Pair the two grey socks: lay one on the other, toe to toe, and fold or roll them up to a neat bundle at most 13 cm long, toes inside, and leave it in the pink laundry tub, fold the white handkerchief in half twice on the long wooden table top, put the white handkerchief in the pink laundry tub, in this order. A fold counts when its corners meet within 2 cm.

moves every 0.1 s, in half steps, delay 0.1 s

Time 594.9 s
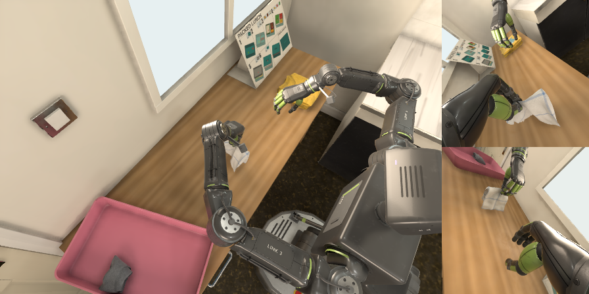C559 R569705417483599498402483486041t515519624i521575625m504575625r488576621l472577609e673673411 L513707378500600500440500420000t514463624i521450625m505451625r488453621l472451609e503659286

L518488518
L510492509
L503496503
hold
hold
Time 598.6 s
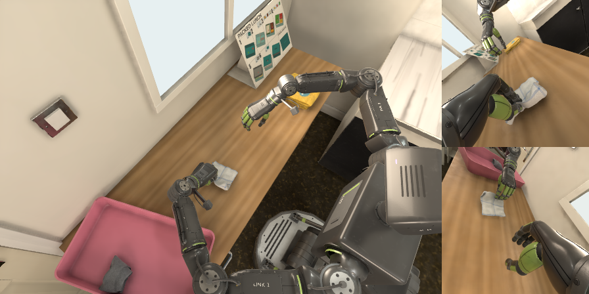C559 R535714402492600496407491464041t515519624i521575625m504575625r488576621l472577609e637667418 L489733347515597520442526423000t514463624i521450625m505451625r488453621l472451609e493681253

R484498491502496501500 L491506487
L499502496
hold
hold
hold
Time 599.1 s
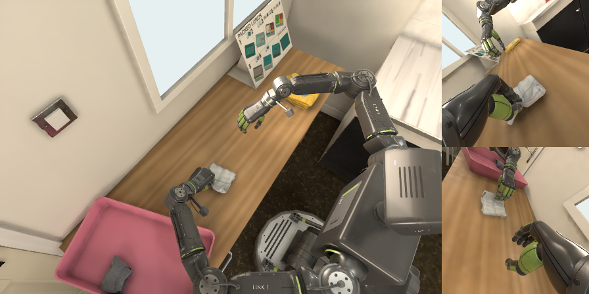C559 R532715400492600497408492461041t515519624i521575625m504575625r488576621l472577609e631668418 L488735345517596522442528423000t514463624i521450625m505451625r488453621l472451609e494684251

hold
R502498501
hold
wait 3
R486502498496498507500 L498502493t503474489i499514494m500504497r499498501l500497500
R468506495491496516500 L495504490t502491496i500496500m499492500r499488502l498489501
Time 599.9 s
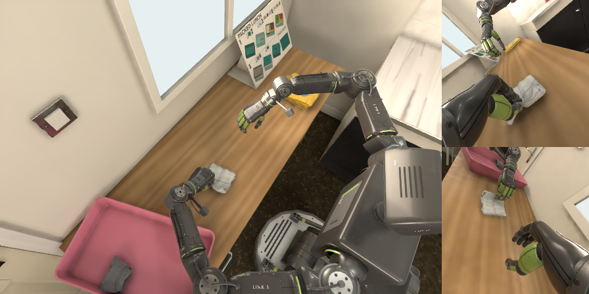C559 R531715401492600496408491461041t515519624i521575625m504575625r488576621l472577609e632668418 L488735345517596522442528423000t514463624i521450625m504451625r488453621l472451609e494684251

R454512493489494522500 Lt501512500i499483502m499479501r499477502l499477501
R446512492488492526500 Lt501521501i498476500m500476501r499475501l500477500
R442514493486490527500 L501498498t500523501i499479499r501485499
R442514493486492527500 Lt500512500i499489498r501493498l502492499
R443514494486492527500 Lt500504500
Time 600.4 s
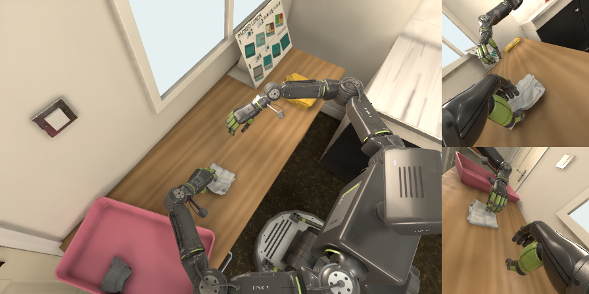C559 R517719399471594483416467457041t515519624i521575625m504575625r488576621l472577609e625678418 L487736343517596522442528423039t515480624i521426626m504426626r487426623l472425610e494685250

R443514494486492527500 L501498496i500499500
R444516492486492527500 L493494488t500499500
R444518492488492526500e450558473 L485492479
R456526493492494521500e456550472 L481492473
R472534496494496515500e468544474 L483490474
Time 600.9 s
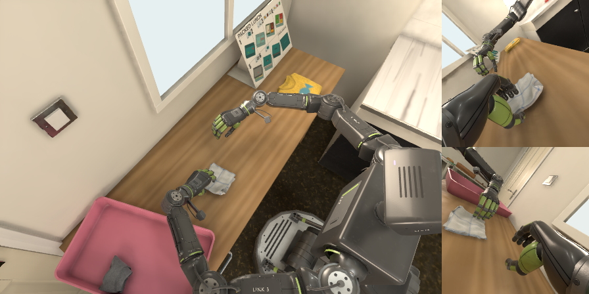C559 R500723396452582469430443457041t515519624i521575625m504575625r488576621l472577609e613695412 L484735340517596522442528423042t515482624i521424625m504425626r487425621l473423610e494685249

R488536499 L491476483
R498528499499500504500 L500464494
R502516499 L506452500498500501500
L513446504494500505500
L526456510486500511500
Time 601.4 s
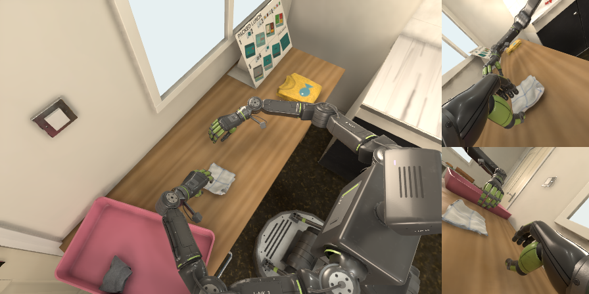C559 R497731396448579466434438457041t515519624i521575625m504575625r488576621l472577609e609703408 L483727338516596521442527423042t515481624i521424625m504425626r487425621l473423610e494681246

L540474514481500515500e499454516
L543488517478500517500
L537496515481500515500
L532498512484500512500
L525498507487500509500
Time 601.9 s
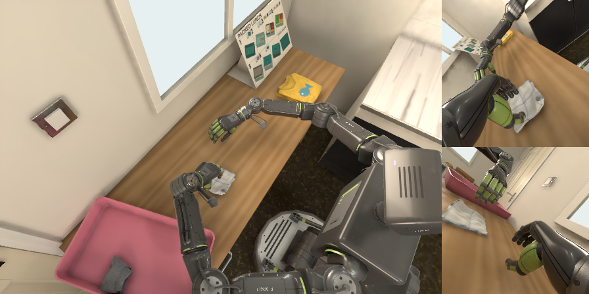C559 R497731396448579466434438457041t515519624i521575625m504575625r488576621l472577609e609703408 L491722341504600504440506420042t515481624i521424625m504425626r487425621l473423610e493671250

L515498505
L506498500499500502500
hold
hold
R498496506507506504500
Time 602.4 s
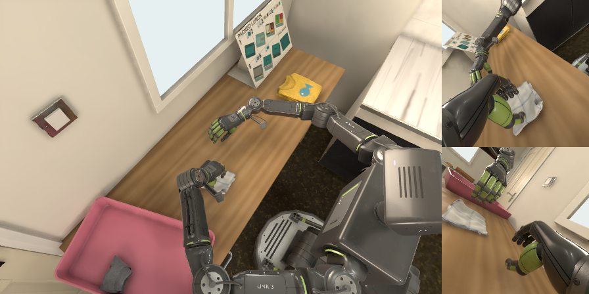C559 R497731396448579467434438457041t515519624i521575625m504575625r488576621l472577609e609703408 L494722342500600500440501420042t515481624i521424625m504425626r487425621l473423610e494668252

R494496515516512511500
R490498520520518516500
R489498522523520519500
R489498524525522520500
R486498525525522520500
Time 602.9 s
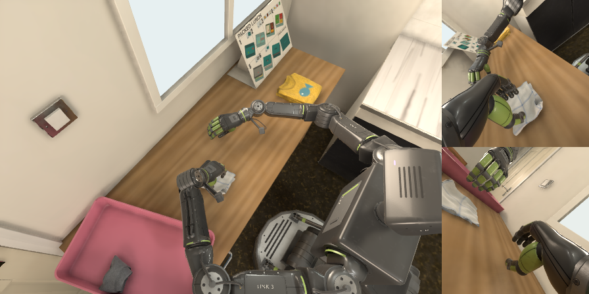C559 R494731402435575488436437456041t515519624i521575625m504575625r488576621l472577609e613705409 L494722342500600501440501420042t515481624i521424625m504425626r487425621l473423610e494668252

R487498523525522520500
R487498521525522520500
R487500521523520519500
R488500519522518519500
R491500516517514513500
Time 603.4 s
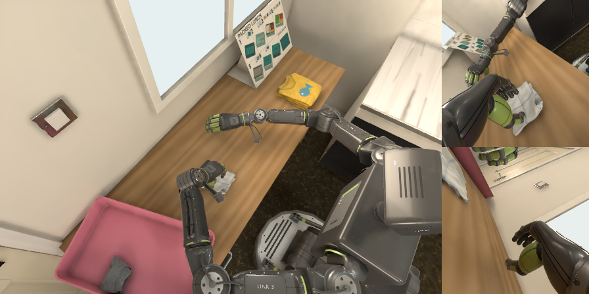C559 R489730409423561518439436454041t515519624i521575625m504575625r488576621l472577609e615711407 L494722342500600501440501420042t515481624i521424625m504425626r487425621l473423610e494668252

R494498513514512510500
hold
R500498500
hold
hold
R497498489500490500500e490506491
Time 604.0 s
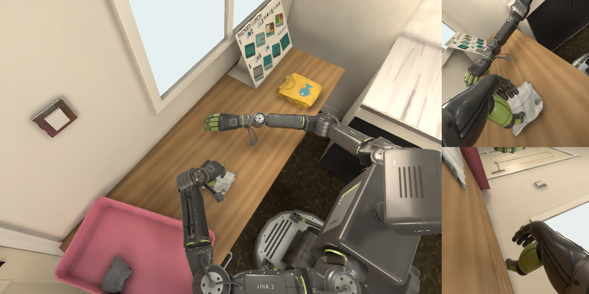C559 R488730412421555528439436453041t515519624i521575625m504575625r488576621l472577609e615716404 L494722342500600501440501420042t515481624i521424625m504425626r487425621l473423610e494668252

R492498477500480500500e480514484
R489496467500474500500e473514479
R487498465500470500500e466508480
R487498465500470500500e461500482
R489498467500472500500e461494484
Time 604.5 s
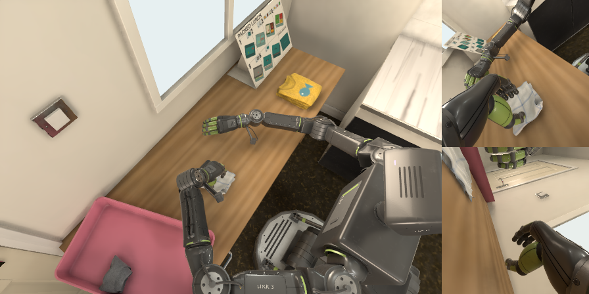C559 R485730405417555513449436443041t515519624i521575625m504575625r488576621l472577609e610719400 L494722342500600501440501420042t515481624i521424625m504425626r487425621l473423610e494668252

R491496472500476500500e464490487
R494496479499482502500e469490491
R497498489500490500500e481494494
R499498496500496500500
hold
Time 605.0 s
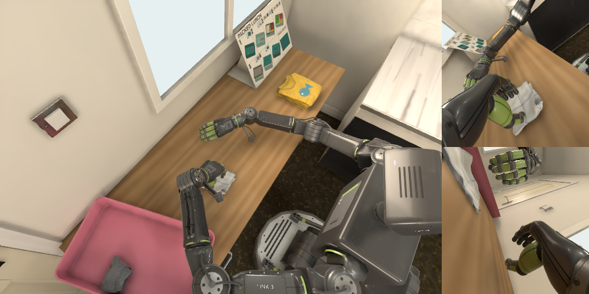C559 R483731398416554496461436434041t515519624i521575625m504575625r488576621l472577609e602717397 L494722342500600501440501420042t515481624i521424625m504425626r487425621l473423610e494668252

hold
R516482503 L508506494491500508500
R529466507 L514516489483500514500
R541456510501502496500 L518518489481500515500
R544456507503502490500 L517518486481500513500
